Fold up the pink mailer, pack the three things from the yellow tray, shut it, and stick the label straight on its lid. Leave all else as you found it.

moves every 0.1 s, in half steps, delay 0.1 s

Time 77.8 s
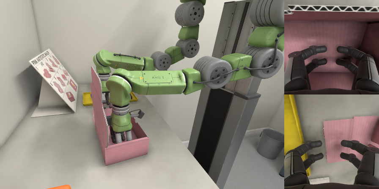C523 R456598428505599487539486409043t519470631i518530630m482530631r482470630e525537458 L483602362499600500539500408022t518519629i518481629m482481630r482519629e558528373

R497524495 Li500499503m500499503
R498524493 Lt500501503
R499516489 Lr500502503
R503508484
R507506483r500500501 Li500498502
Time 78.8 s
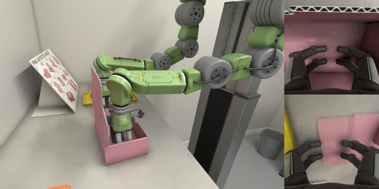C523 R456602424505599488540487409046t519468631i518530630m482530631r482469631e525538457 L483602362499600500539500408021t518519630i518481630m482481630r482519630e558528373

R502484492496500499500r500503500 Li500497503
R502478492494500498500t500505499r500504500
R504472489493500496500t499506499
R505468485493500496500r500505499
R507468479491500495500t500507498 Lt500502503m500497503
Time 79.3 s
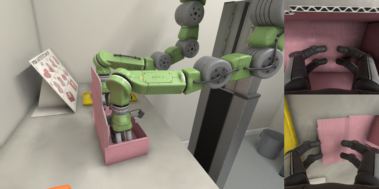C523 R456596424507599484540483410047t518467632i518530630m482530631r482468632e525536457 L483602362500600499539500408021t518519631i518482630m482481630r482519631e558528373

R510468476491500495500t500508497r500506498
R512470470489500494500 Lm500497502
R513474466489500494500t500508497r500506498 Li500496502m500496502
R516478463487500494500t500508498 Lr500503502
R513484466487500494500 Lt500502502
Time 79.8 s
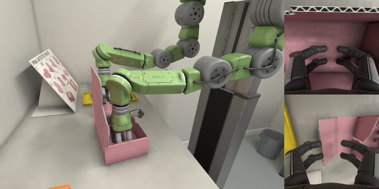C523 R458587419510597477539475412042t518472629i518530630m482530631r482472629e525532457 L483602362499600499539500408021t518519631i518482631m482482631r482519631e558528373

R502492492t500504500r500501501
R489498522499500497500t501500501r500500502e493502508 Li500496503r500504503
R480512542504500501500t501496502r500498502e491510510 Li500496503e502510501
R478528548508500502500t500495502r500497501
R484550537508500502500t500495501 Lr500505503
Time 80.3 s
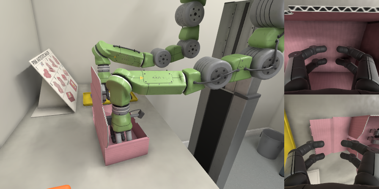C523 R457587422511596474539472412039t519474630i518530630m482530631r482473630e524533459 L483602362499600500539500408022t518519630i518481630m482481630r482518630e559529373

R489562520506500502500r500498500 Lt500503503m500496503
R496562505
R499548496
R500526494501500503500
Li500495503r500505503
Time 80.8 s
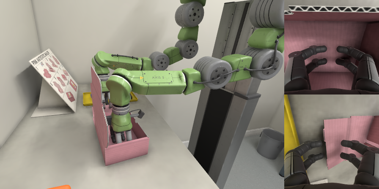C523 R455600426510597478539475411043t519471630i518530630m482530631r482471631e523538459 L483602362499600500539500408022t518519630i518481630m482481630r482519630e558529373

hold
Lr500506503
Rt500504500i500497500m500497500r500503500
R502502494493500496500t500505500i500495500m500495500r500505500
R506502489485500493500 Lt500504503
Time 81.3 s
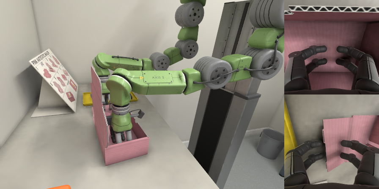C523 R456601425510597476539474412038t519474630i518528630m482528631r482473631e523538459 L483602362499600500539500408022t518519630i518481630m482481630r482519630e558529373

R509500480483500493500i500497499m500497499r500503499 Lt500504504i500495504
R514498471485500493500t500507497i500489495m500489495r500511495 Lr500506504
R514494471483500493500t500512495i500482491m500482491r500518491
R509488478482500492500t500512495i500483492m500483492r500517492
R503474484480500491500t500495503i500507504m500507504r500492504 Lm500495503
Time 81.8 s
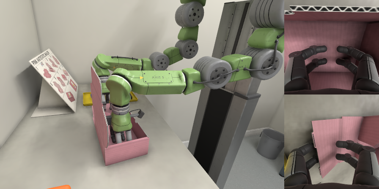C523 R459599420516591463537459416010t519485626i518511623m482511623r482489624e523537460 L483602362499600500539500408022t519519631i518481631m482481631r482519630e558529373

R502462488478500491500r500484508
R505448485476500488500i500515507m500515507r500481508 Li500494503
R509436478475500488500i500507502m500507502r500487504
R514426464473500487500t500499501i500502501m500502501r500497501
R519424454471500486500r500503499
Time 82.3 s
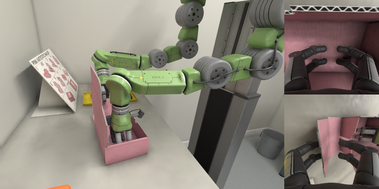C523 R461584414524579444532439428035t519474632i518525630m482525630r482470633e521532462 L483602362500600500539500408022t519519631i518481631m482481631r482519631e558528373

R523430442469500486500t500502499r500506498
R528442433469498486500
R530458428471498486500t499503498
R530472426473500487500 Lt499504503
R530488428480500489500t500502499
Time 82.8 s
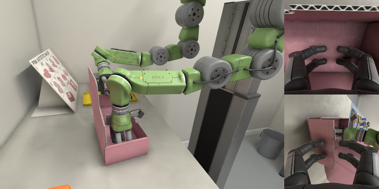C523 R468569397533559426524419446032t518476630i518524631m482524631r482475631e523530460 L483602362499600500539500408022t518519631i518481631m482481631r482519631e558528373

R527500435487500494500t501500500
R519506454492500498500
Li500493503
R488496524497506501500 Lm500495503
R470488562498510506500
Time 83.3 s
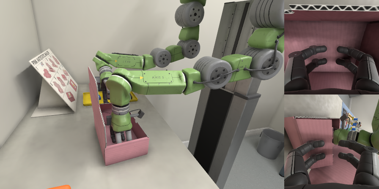C523 R472569389533553422521415452032t519476630i518524631m482524631r482476630e525532459 L483602362499600500539500408023t518519630i518480630m482481631r482519631e558528373

R459494588498514508500 Lt500504504i500494504r500506504
R454504597495514509500t499499501
R454518598498510506500
R455528593 Lt501504504m500495503
R460542586 Lt501503503r500506503
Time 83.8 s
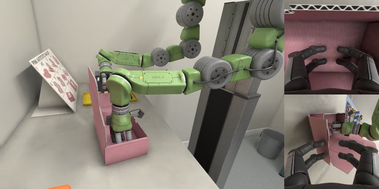C523 R460571413522552418521415452033t518476631i518524631m482524631r482476631e523532467 L483602362499600500539500408023t518519631i518480631m482481631r482519631e558528373

R465552575504500501500 Li500495503
R474556555508500502500
R483550532509500505500 Li500496503
R494532513508500502500 Lt500501501i500499501m500499501r500501501
R499512502 Lt500498499i500504498m500505498r500496498
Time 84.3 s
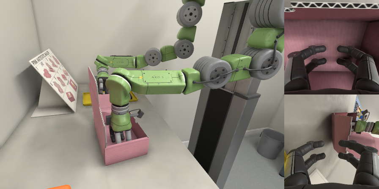C523 R454583426522556420523417448033t518476631i518524631m482524631r482476631e516534471 L482602362499600500539500408025t519520631i518479631m482479631r482521631e558528373

Lt500495497i500508496m500508496r500492496
Lt500493497i500512495m500512495r500488495
Lt500493498i500511496m500510496r500489496
Lt500496500i500506498r500494498
R504498501 Lt500500502i500500501m500500501r500500501
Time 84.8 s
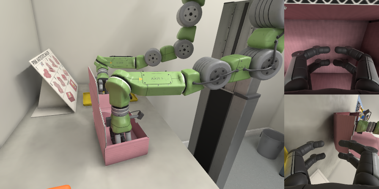C523 R454583426522557421523418448033t518476631i518524631m482524631r482476631e516534471 L483603361500600500539500408006t519513625i518491625m482491625r482509625e558529373

Lt500502504i500496503m500496503r500504503
Lt500504504i500494504m500494504r500505504
R503498499 Li500494504m500493504r500506504
Lt500505504i500494504r500506504
Li500494504m500494504
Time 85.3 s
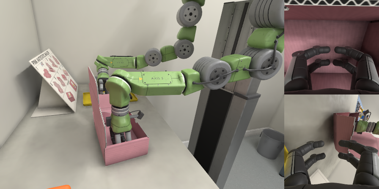C523 R455583427522557420523418448033t518476631i518524631m482524631r482476631e517534471 L483603362500600500539500408009t519514627i518489627m482488626r482511626e558529373

R502512492503500503500 Lm500494504r500506504
R506536481511500506500 Li500494503
R512548468517500507500 Lt500504503r500506503
R518540457517500507500
R522522452 Li500495503m500495503
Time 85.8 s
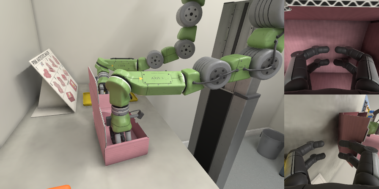C523 R457591421519565426526424441033t518476631i518524631m482524631r482476631e520537467 L483603362499600500539500408012t519515627i518486627m482487627r482513627e558529373

R523504449500502500500 Lt500504503
R524486447493500496500 Lm500495503
R524472447490496493500
R524466445489492490500
R527470443491492489500
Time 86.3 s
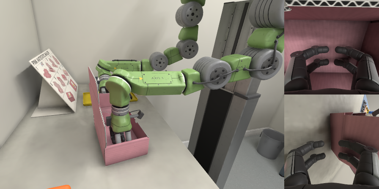C523 R463587407524560424525420445032t518476631i518524631m482524631r482476631e523538464 L483603362499600500539500408013t519515627i518486627m482486627r482514627e558529373

R526476445496492492500
R525484449501494496500
R521490454506496500500i500501500
R517496459511502506500
R514500471517506514500
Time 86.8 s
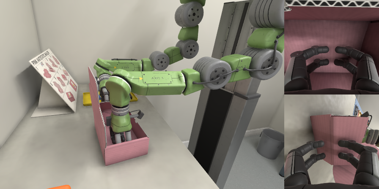C523 R468583395528561426525421444031t518476631i518522629m482524631r482476631e525537460 L483603362499600500539500408013t519515627i518486627m482486627r482514627e558529373

R508502482523510520500i500503502
R504506489526514525500i500504503
R503506490525514527500i500505504
R502506492524514529500t501501500i500505504
R501506492524512529500
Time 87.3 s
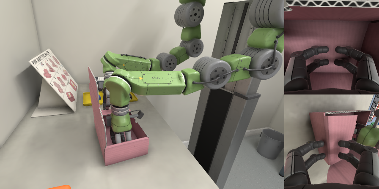C523 R468584393506579439533441426033t518475631i518524630m482524631r482476631e536538459 L483603362499600500539500408013t519515627i518486627m482486628r482514627e558529373

R501506492524510529500t501501499
R502506492524510529500
R502508494524510531500
R502508494526508531500i500501502
R502508494525508533500
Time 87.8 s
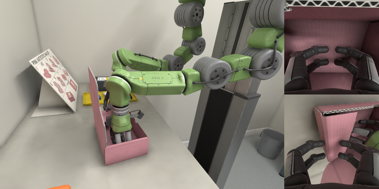C523 R468585393480589458538468413036t519475630i518527631m482524631r482476631e545540460 L483603362499600500539500408013t519515627i518486627m482486628r482514627e558529373

R499508496523506533500t500501500i500500501
R498510499521504534500i500499501
R497512501521504534500t499502500i500498500
R499518502519502527500
R499526502513502517500t499501501i500497500
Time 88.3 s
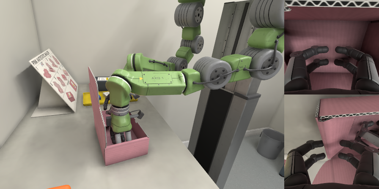C523 R467587393454585475540495409034t518477630i518526632m482524631r482476631e550543461 L483603362499600500539500408014t519515627i518485628m482485628r482514627e558529373

R499526502508500507500
R499516502t500500501i500497500
R499508502502500501500
Ri500498499
Rt500499500
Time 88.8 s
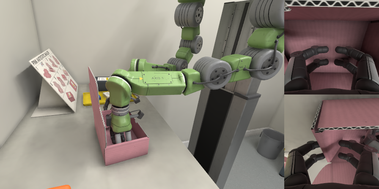C523 R467590393452585478540500408032t518477631i518524631m482524631r482476631e550544461 L483603362499600500539500408014t519515627i518485628m482485628r482514627e558529373

R500500500
R500504500t500505499m500495500r500505500
R501512498
R501518496i500499500m500495500r500505500
R504518495t500498500m500495500r500499500
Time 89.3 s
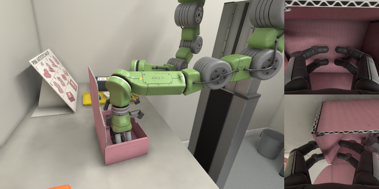C523 R467592393452585479540500408029t518479631i518524631m482520631r482479631e550545461 L483603362499600500539500408014t519515627i518485628m482486628r482514627e558529373

R503518497m500495500
R501518498m500495500
R498514499m500495500
R499510504m500495500
R498510506t500509497i500488495m500489494r500512495
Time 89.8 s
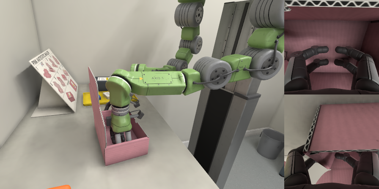C523 R467596393452585478540500409031t518477631i518524631m482515631r482477631e551545461 L483603362499600500539500408014t519515627i518485628m482485628r482514627e558529373

R498508508t500517492i500477487m500478485r500524487
R498504508t500521487i500471480m500472477r500530479
R498502508t500518488i500474482r500527481
R501502504t501515490i500479486m500474480r500524483
R500498500t501515493i500484492m500476484r500523486
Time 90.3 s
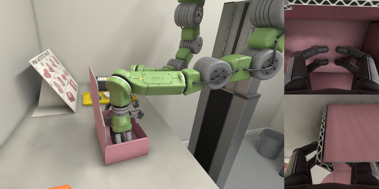C523 R466597394452585478540500408007t518486627i518509623m482508627r482487627e551546462 L483603362499600500539500408015t519516628i518485628m482485628r482515628e558529373

R500498500
Ri500483491
R498500499t500514491i500482488m500475481r500523484
hold
hold
R498500499499500504500t500507496i500490494m500486492r500513493
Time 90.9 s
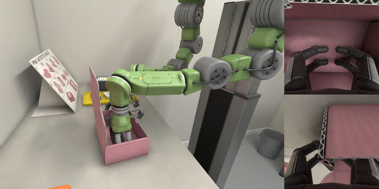C523 R466597395452585479541500409006t519488629i518509625m482508629r482487629e551546462 L483603362499600500539500408015t519516628i518485628m482485628r482515628e558529373

R498496499498502506500t499500500i500499500m500499500r500501500
R500486500493502515500t500499500i500501500m500501500r500499500
R500476500488500525500t500498500i500502500m500502500r500498500
R504466501485500533500t500498499i500502500m500502499r500498499
R506464502485500533500
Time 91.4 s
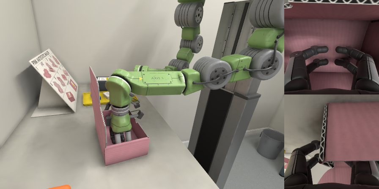C523 R466593395441577474540500408009t519486629i518511626m482510630r482486629e557547467 L482603362499600500539500408015t519516628i518485628m482485628r482515628e558529373

R506466502485500533500
R504472499486500531500r500501500
R504484499491500520500r500501500
Rt500499501i500502502m500504501r500500501
Rt500499502i500503503m500505501r500499501
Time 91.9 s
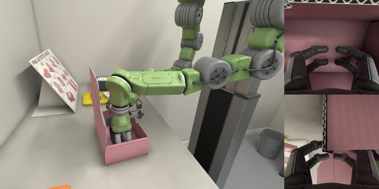C523 R466586395425558467540500408011t519485628i518511626m482511629r482486629e562548474 L483603362499600500539500408015t519516628i518485628m482485628r482515628e558529373

R501500498499500502500i500504504r500498502
Rm500503501
Ri500502502
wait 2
R500502500i500501500
hold
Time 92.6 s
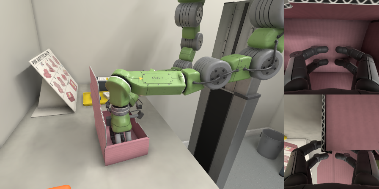C523 R466586394425557467540500408016t519484630i518516630m482516630r482484631e562549474 L483603362499600500539500408015t519516628i518485628m482485628r482515628e558529373

hold
R500500500
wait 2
R503500497t500505500i500495500m500495500r500505500
R504500495
R504500493r500505500
R503500490t500498500i500495500m500495500r500505500
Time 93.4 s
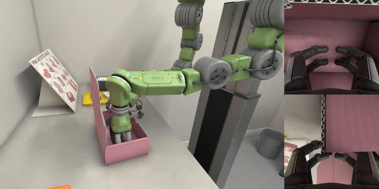C523 R467586394425557467540500408011t519486631i518513630m482513630r482487631e562549474 L483603362499600500539500408015t519516628i518485628m482485628r482515628e558529373

R503500490i500495500m500495500r500505500
R503504490i500495500r500505500
R502510492i500495500m500495500r500505500
R502518494t500504498i500498498m500498498r500503498
R501524496t500512494i500489492m500488492r500512492
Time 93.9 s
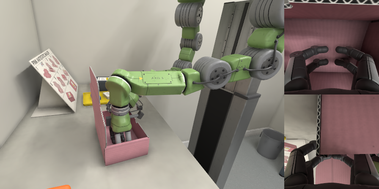C523 R467587393425557467540500408009t519482631i518506630m482507631r482493631e562549474 L483603362499600500539500408015t519516628i518485628m482485628r482516628e558529373

R503532497t500519489i500480484m500479483r500521484
R505540497t499522486i500476479m500474478r500526478
R507546498i500476480m500476479
R507546498m500476480r500525480
R507546498
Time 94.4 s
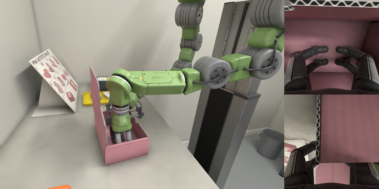C523 R466587393423555466540500408006t517483630i518504628m482505628r482494628e562549474 L483603362499600500539500408016t518517628i518484628m482484628r482516628e558529373

Rt502522486i500477481
hold
hold
L497504495500500500500
hold
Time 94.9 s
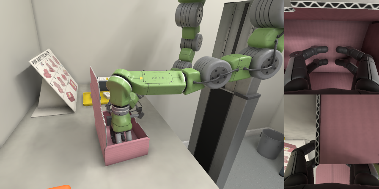C523 R466587393423555467540500408005t520483630i518504627m482504628r482494628e561550474 L483603362499600500539500408016t518517628i518484628m482484628r482517628e558529373

hold
hold
L497504495
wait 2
Rm500477480r500525480
Rm500478480r500524480
L497504495
Rm500479481r500524481
Rr500523481
Rm500480481
R507540498t499514493i500485490m500488490r500514490 Lt500502501i500498501m500498501r500501501
R507526498t500503499i500497499m500501499r500500499 Lt500505502i500495501m500495501r500505501
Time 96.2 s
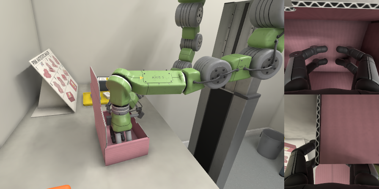C523 R466587393424555467540501409006t520483630i518504627m482504627r482493627e561549473 L483602362499600499539500408019t519518630i518483630m482482630r482518630e558529373

R506512500t500499500i500500501m500505500r500496500 Lt500509501i500490501m500490501r500509501
R504498499t500498500i500502500m500506501r500494501 Lt500511503i500489501m500489501r500511501
R503490503t500498501i500503500m500505501r500494502 Lt500511503i500490501m500490501r500510501
R500486506t500498501i500503500 L507506498501498498500t500509503i500491501m500492501r500509501
R498482508499500496500t500492499i500511501m500510501r500489502 L511496497t500508502m500493500r500507500
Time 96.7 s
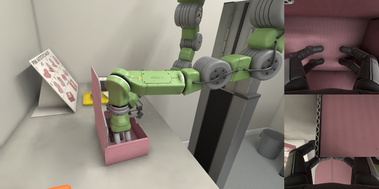C523 R467586393425557467540500408011t520480631i518507628m482510628r482488628e562549474 L482602361500600500540500408040t519528631i518471630m482472630r482528630e558528373

R496474507507500483500t499487502i500522502m500519502r500484502 L511474497t500507501i500495500m500495500r500506500
R497464503513502473500t499485506i500529502m500523504r500479504 L505446497t500506501i500499500m500499500r500503500
R498458499515500467500t499483515i500530510m500523511r500479511 L501424498t500495499i500510497m500510497r500490497
R497458503514500469500t500484513i500521516m500519516r500481516 L502418501t500487497i500519493m500520493r500480493
R494464517511500472500t500484508i500516514m500519514r500482514 L502416501t500482494i500524489m500524489r500475489
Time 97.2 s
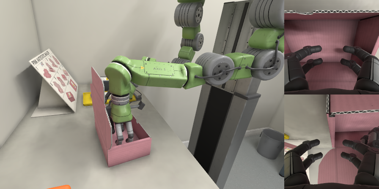C523 R466578394439575474540500408069t519458644i518542639m482539639r482461639e556544467 L483588361500600500540500408038t519529631i518475628m482476628r482524628e560523373

R493474535510500476500t500484502i500514508m500518508r500482508 L507426492502500501500t500500499i500495502m500495502r500505502
R487474546511500474500t500486501 L514446469510500503500m500487506r500513506
R485472552513500473500t500493500 L527466443515500505500
R485470552514500471500 L535472425518500508500t500504501
R486472550513500473500t500503500 L536470421520500509500
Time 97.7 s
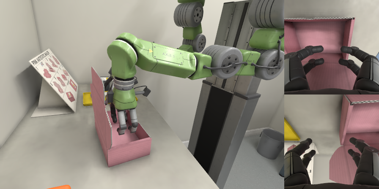C523 R463571406459589482540499409099t519441647i518556647m482556647r482444647e548537461 L487574351496599509540510409041t519529630i518471630m482472631r482528631e564518368

R486474544512500476500 L533472429518500508500
R491482535510500482500 L534476435515498507500
R496490520e483486493 L539484439513494506500e516508469
R499496508501502496500 L546486435513490506500e522510471
R503500503 L558488424513486506500e528504467
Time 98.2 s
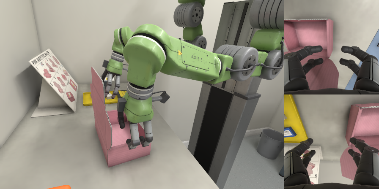C523 R461567414472595487540500408097t519443647i518556647m482556647r482443647e542532459 L497569333488597523542526413043t519530630i518471630m482471631r482529631e569518359

L566484412514484509500e529502463
Re498502499 L567486408516482509500e526506458
L564486413515484507500
L556488424513486506500
L541492444509490505500
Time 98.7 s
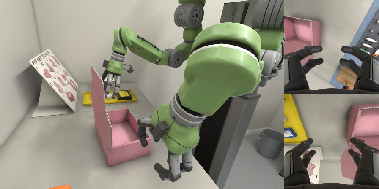C523 R461567413472595487540500408097t519443647i518556647m482556647r482443647e542532459 L513565311477592533551540424043t519530630i518471630m482471631r482529631e576517349

L521496473506494502500
hold
hold
L501498504
hold
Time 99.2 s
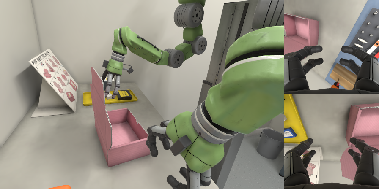C523 R461567413472595487540500408097t519443647i518556647m482556647r482443647e542532459 L515565307475590535553543427043t519530630i518471630m482471631r482529631e577516347

L503498503
L506496502
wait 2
R501500503
hold
B500500498
